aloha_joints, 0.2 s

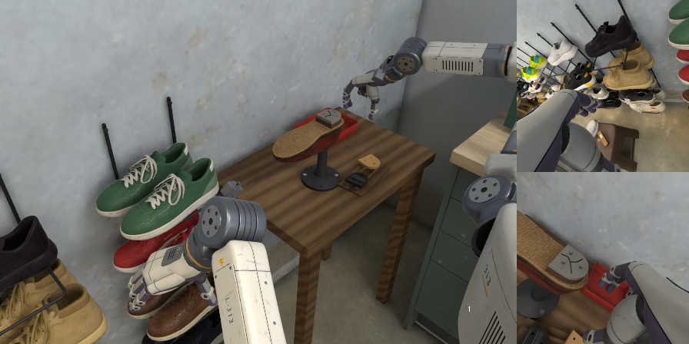R joints 47 132 -62 101 104 -41 19, 292 -705 228, 4 -2 -100, 77 -64 4, 66, tips 15 6 125, 24 87 125, 6 87 126, -10 41 66, -22 39 60. L joints 92 14 -68 84 55 -97 61, 625 5 267, 0 0 -100, -100 0 0, 96, tips 15 12 123, 21 -106 124, 4 -106 125, -13 -107 122, -28 -104 102. Torso joints 597. Base. Camera 424 472 917, 10 -78 -62, -99 -13 -1
[1.606, 0.248, -1.179, 1.473, 0.957, -1.700, 1.066, 1.00, 0.015, 0.012, 0.123, 0.021, -0.106, 0.124, 0.004, -0.106, 0.125, -0.013, -0.107, 0.122, -0.028, -0.104, 0.102, 0.824, 2.300, -1.084, 1.759, 1.817, -0.718, 0.337, 0.68, 0.015, 0.006, 0.125, 0.024, 0.087, 0.125, 0.006, 0.087, 0.126, -0.010, 0.041, 0.066, -0.022, 0.039, 0.060, 0.597, 0.000, 0.000, 0.000]

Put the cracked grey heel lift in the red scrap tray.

[1.606, 0.248, -1.179, 1.472, 0.958, -1.699, 1.065, 1.00, 0.015, 0.012, 0.123, 0.021, -0.106, 0.124, 0.004, -0.106, 0.125, -0.013, -0.107, 0.122, -0.028, -0.104, 0.102, 0.715, 2.250, -0.914, 1.715, 1.798, -0.799, 0.426, 0.68, 0.015, 0.006, 0.125, 0.024, 0.087, 0.125, 0.006, 0.088, 0.126, -0.010, 0.041, 0.066, -0.021, 0.040, 0.059, 0.597, 0.000, 0.000, 0.000]
